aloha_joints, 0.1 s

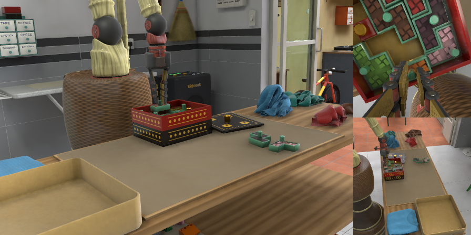R joints 15 -13 47 123 0 23 28, 328 -81 140, 0 0 -100, -70 -72 0, 14. Torso joints 273. Base. Camera 1042 -1245 398, -47 85 -24, 88 47 -4
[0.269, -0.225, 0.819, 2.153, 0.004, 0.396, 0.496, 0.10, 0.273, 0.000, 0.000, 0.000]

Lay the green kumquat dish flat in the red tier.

[0.268, -0.221, 0.825, 2.153, 0.004, 0.386, 0.497, 0.00, 0.273, 0.000, 0.000, 0.000]
